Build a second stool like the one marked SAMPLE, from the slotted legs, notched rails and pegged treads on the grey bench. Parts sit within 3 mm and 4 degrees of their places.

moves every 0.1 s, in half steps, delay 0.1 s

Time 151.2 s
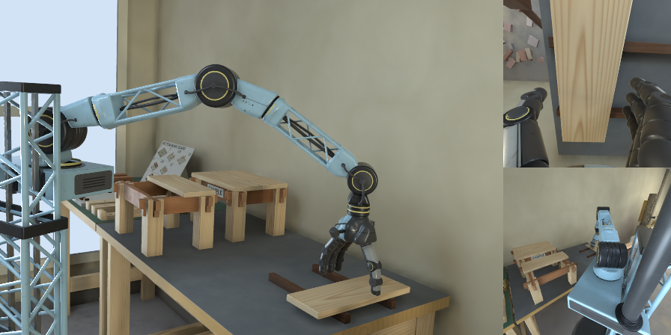C509 R579621572499600501442498582146t500414676i530584678m500583678r470583678e479497586

R501510503
R501522503
R499536502
R500540500
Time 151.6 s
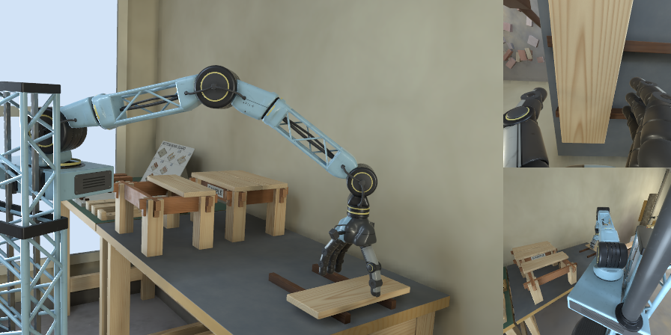C509 R579623573499600501442498582146t500414676i530584678m500583678r470583678e480498586

R498536499
R500528500
R500514500
hold
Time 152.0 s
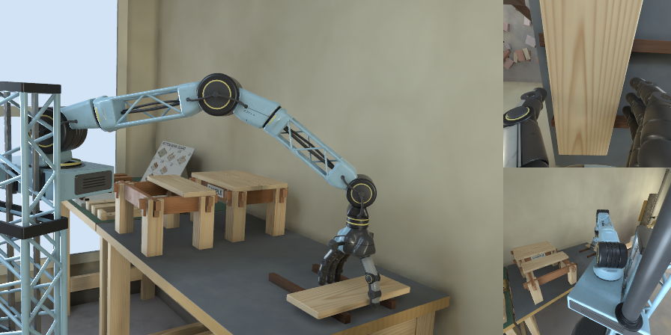C509 R579631572499600501443498582146t500414676i530584678m500583678r470583678e481503585

hold
hold
Rt500504500i500496500m500497500r500496500
Rt500507500i500493500m500493500r500493500
Rt500510500i500490500m500490500r500490500
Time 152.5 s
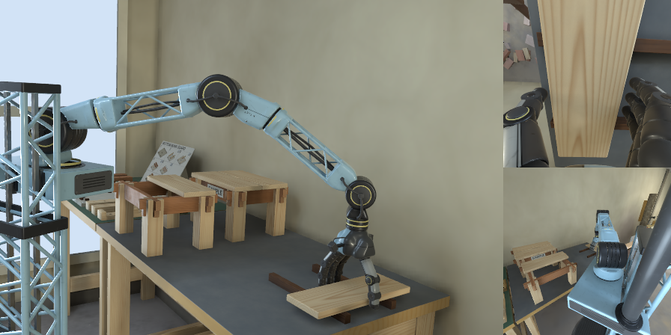C509 R579631573499600501443498582142t500416676i530581678m500581678r470581678e481503585

Rt500510500i500490500m500490500r500490500
Ri500490500m500490500r500490500
Rt500497500i500495500m500496500r500495500
Rt500501501i500498500m500499500r500498500
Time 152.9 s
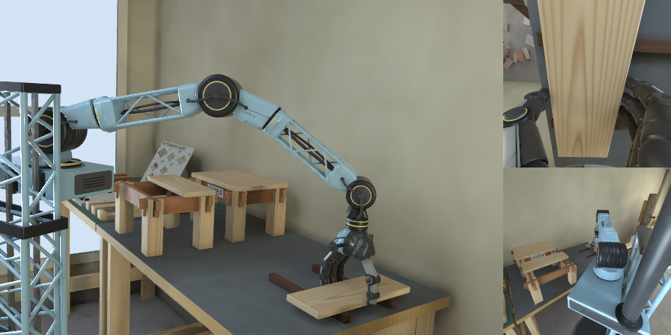C509 R579631573499600501442498582124t500423676i530571678m500571678r470571678e481503585

Rt500515503i500494501m500494501r500494501
Rt500529504i500489502m500489502r500488502
Rt500531503i500486502m500486502r500486502
R499490502t500532501i500482501m500482501r500481501
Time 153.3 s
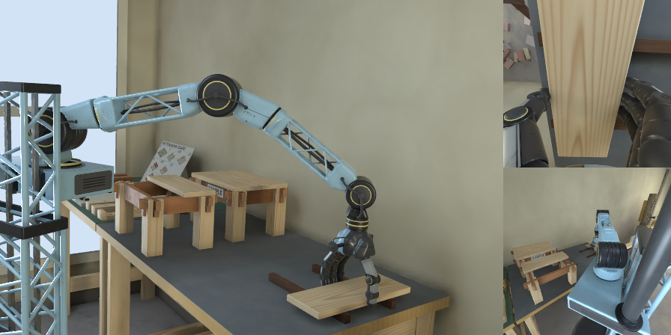C509 R579631572499600501442499582122t500424677i530570678m500570678r470570678e481503585

R499476502
R495448504
R486420508501506498500
R469402521503514499500
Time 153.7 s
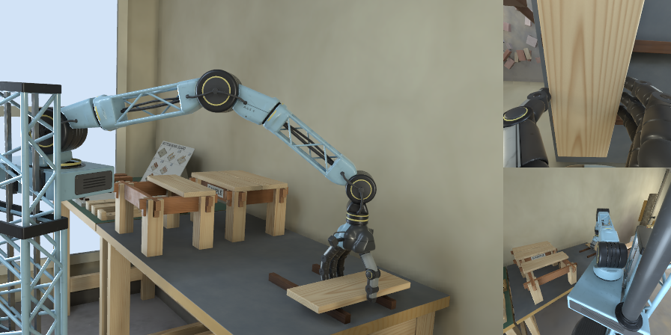C509 R578625573499600501443499582122t500424677i530569678m500569678r470569678e480500585

R448402537502522501500
R430406552502528501500
R417414563502532501500
R410418568503534502500
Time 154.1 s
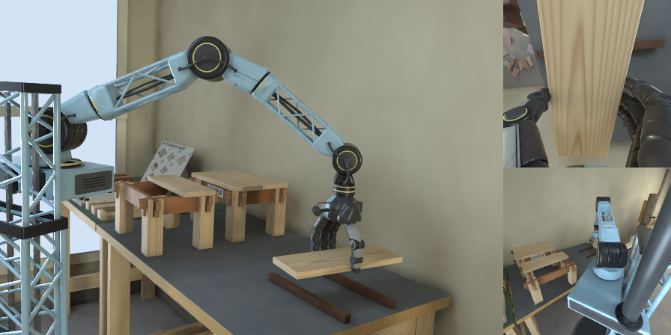C509 R568607581501600503457498590122t500424677i530569678m500569678r470569678e473478590

R402426573503536502500t500530501i500484501m500484501r500483501e432392557
R399430578502536501500
R394432582500536500500
R394434582499536502500
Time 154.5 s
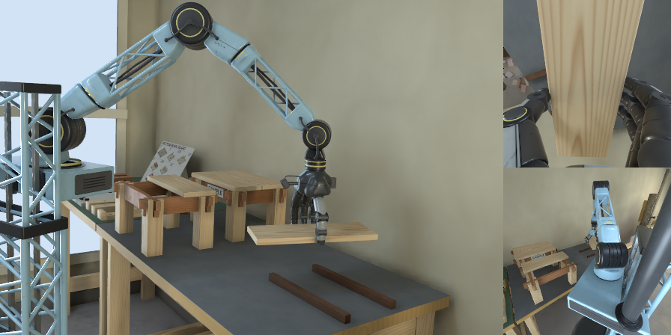C509 R548593595502600504480497598122t500424676i530569678m500569678r470569678e458456601

R394440582501536503500
R396444583501534503500
R393446584499532502500t500529502i500485501m500485501r500484501
R392446585497532501500
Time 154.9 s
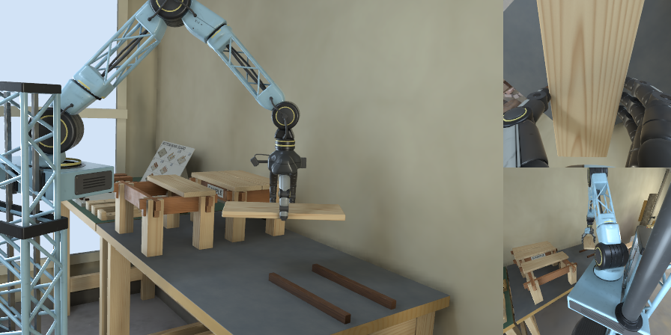C509 R527582611503600503505497600122t500424676i530569678m500569678r470569678e441438612

R391450587497532501500t500528502
R391452587499530502500
R391454584498528503500
R391456584498528503500
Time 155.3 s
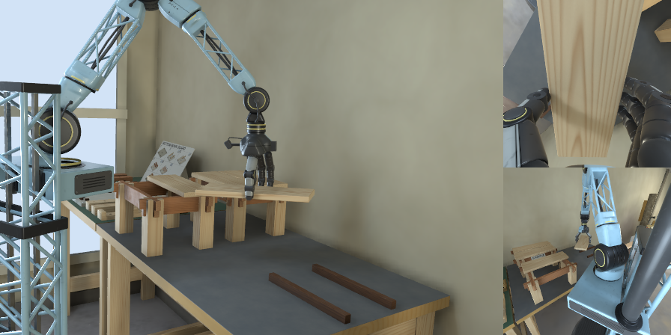C509 R506573628504600501527498596122t500424676i530569678m500569678r470569678e421426621

R388460585497528501500
R387464587497526501500
R385468586499526502500
R386472584500524500500
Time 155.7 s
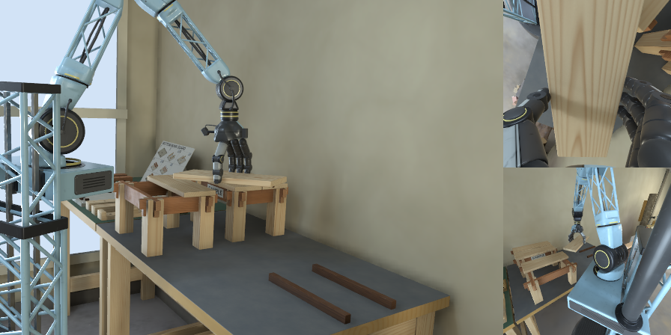C509 R480565647504600499548499588122t500424676i530569678m500569678r470569678e397416624

R384476583500524500500
R380478583502524501500
R380484583502524501500
R380492578504522500500
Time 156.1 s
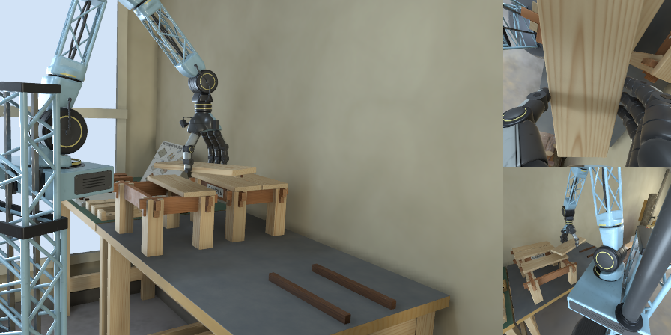C509 R460561661505600498561498580122t500424676i530569678m500569678r470569678e385413622

R377500576505522499500
R376506574505520499500
R375516571507520500500
R376528569510520499500
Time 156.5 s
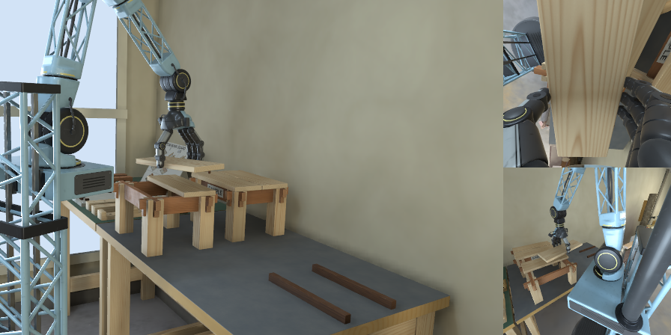C509 R435562676507600500572495569122t500424676i530569678m500569678r470569678e375411618

R378544563511520497500
R387558555511518497500
R412566539510514499500
R441566526508510498500
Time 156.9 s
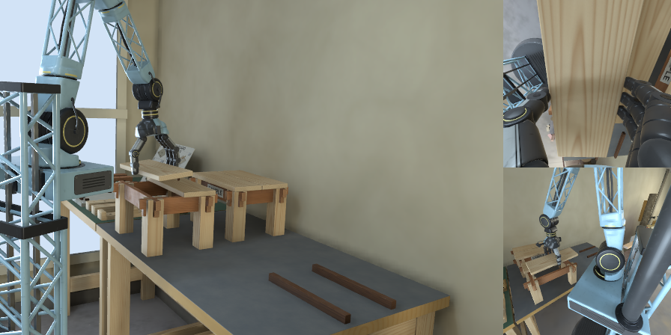C509 R412572687510599505581489558122t500424676i530569678m500569678r470569678e371411622

R470552512
R485536505
R496516502502500501500
hold
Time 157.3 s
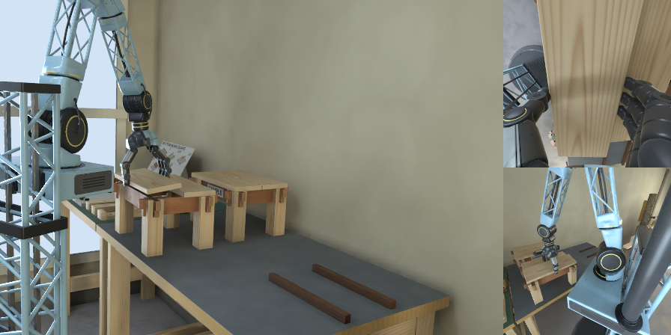C509 R406582690512599507582486555122t500424676i530569678m500569678r470569678e371413632

hold
hold
hold
R503502499
R504506500502500501500
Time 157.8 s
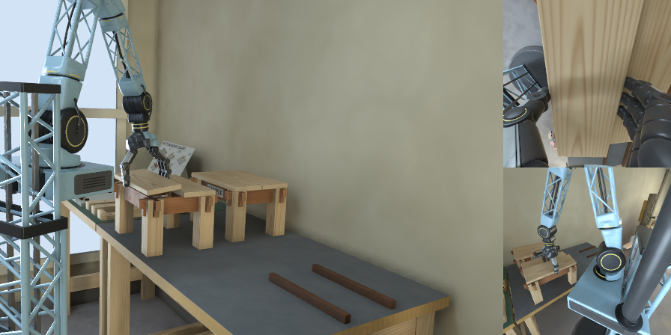C509 R406582690511599508582486555122t500424676i530569678m500569678r470569678e372413633

R504510500
R503510499
R500508500
R500506500
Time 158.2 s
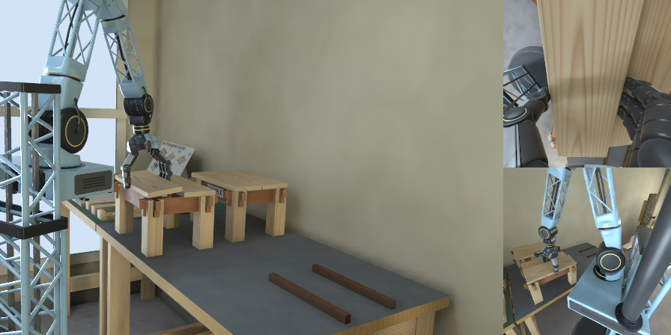C509 R407584690511599508583486555122t500424676i530569678m500569678r470569678e373414635

R500506500
R499506497
hold
hold
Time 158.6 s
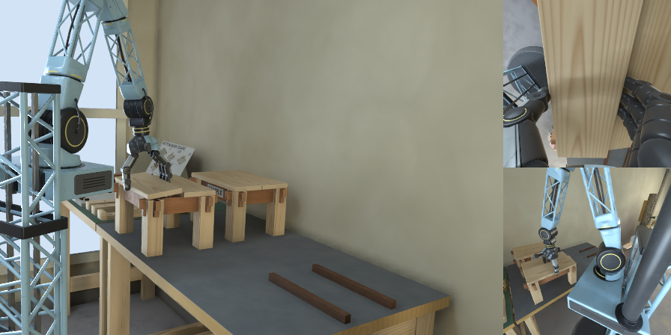C509 R407585690511599508583486555122t500424676i530569678m500569678r470569678e373415637

hold
R500502500499502502500t500514502i500493501m500493501r500492501
Rt500500501i500500501m500500501r500500501
Rt500499500i500501500m500501500r500501500
hold
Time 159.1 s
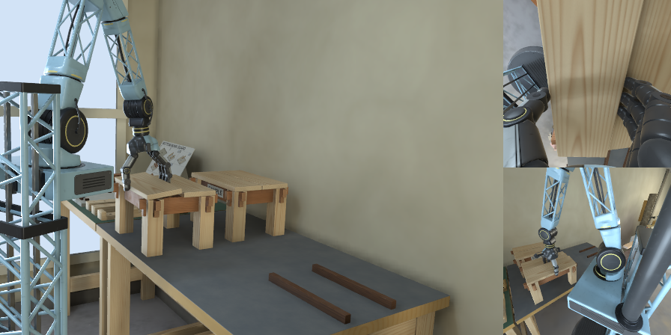C509 R407586690511599508583486554124t500423676i530570678m500570678r470570678e373415638

Rt500499500i500501500m500501500r500501500
hold
Rt500495500i500506500m500505500r500505500
Rt500494500i500508500m500510500r500510500
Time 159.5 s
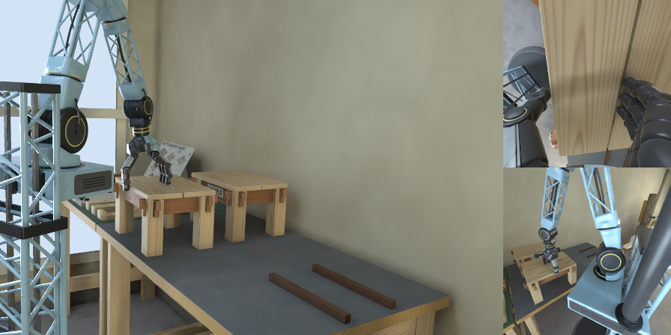C509 R407586690511599508583486554127t500421676i530572679m500572678r470572678e373415638

Rt500493499i500511499m500514499r500514499
Rm500510499r500509499
Rt500498500m500503500r500503500
Rm500499500
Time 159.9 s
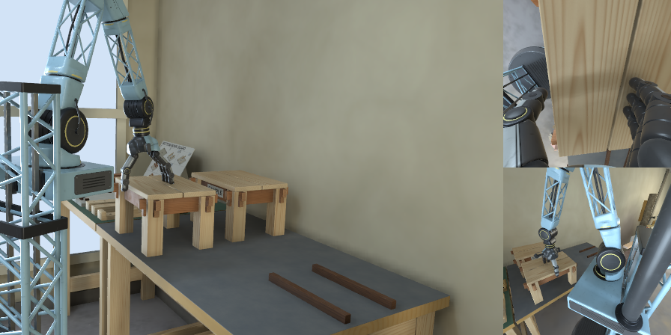C509 R407586690511599508583487554147t500415676i530583678m500585678r470585678e374415638

hold
hold
R500492500
R500478500
R502456504503498499500
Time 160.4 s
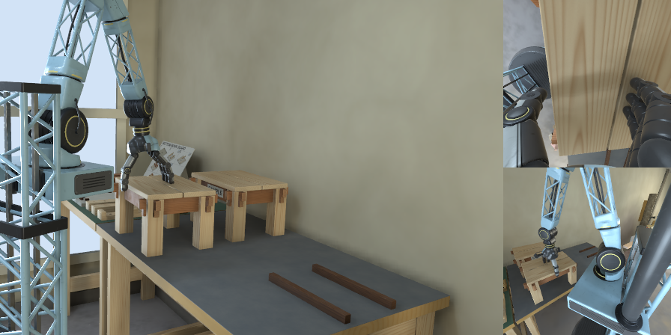C509 R407585690511599508583487554146t500414676i530583678m500583678r470584678e374415637

R505434512508498498500
R512416528516498496500
R521404547526496495500
R525406552528496496500
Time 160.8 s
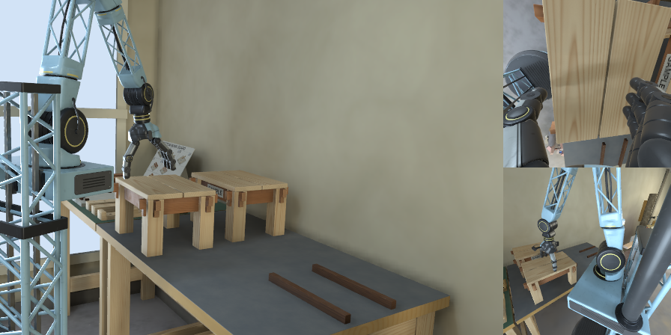C509 R408571694512598516582481554146t500414676i530583678m500583678r470584678e370411624

R523418544524498495500
R516436528514500496500
R509454517509500496500
R503474506
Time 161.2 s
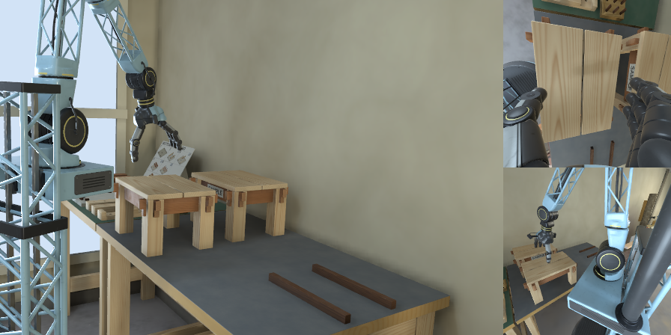C509 R412556702515595529580471552146t500414676i530583678m500583678r470584678e365409610

R500490500
R500498500
hold
hold
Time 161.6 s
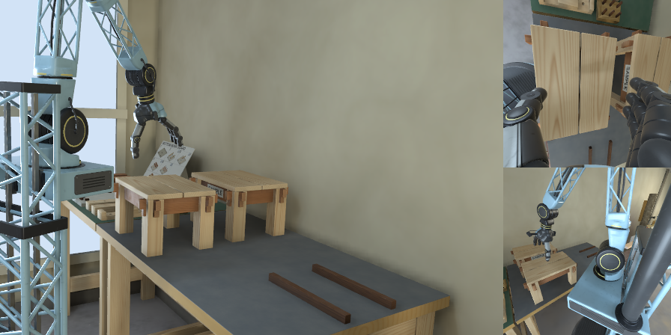C509 R412554703516594531580470552146t500414676i530583678m500583678r470584678e364409607

hold
hold
hold
hold
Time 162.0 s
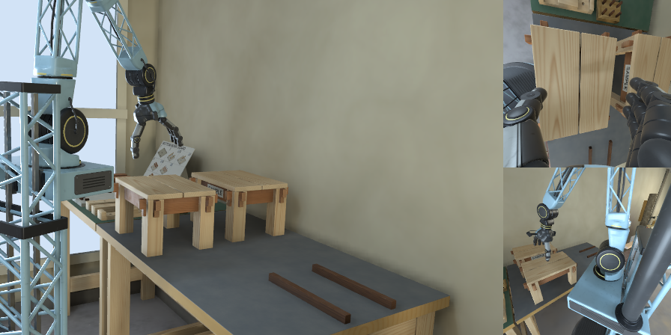C509 R412554703516594531580470552146t500414676i530583678m500583678r470584678e364409607

hold
hold
hold
hold
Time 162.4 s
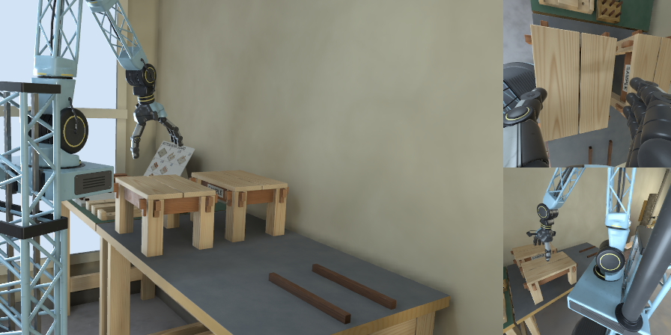C509 R412554703516594531580470552146t500414676i530583678m500583678r470584678e364409607

done
